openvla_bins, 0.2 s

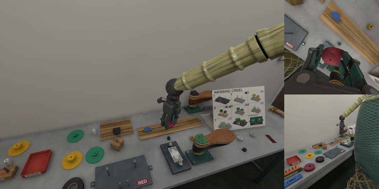R 153 160 743, -1 84 55, 78 -33 52, 56. Base. Camera 736, 0 -84 -54

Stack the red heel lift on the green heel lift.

163 129 114 128 149 142 109 128 128 128
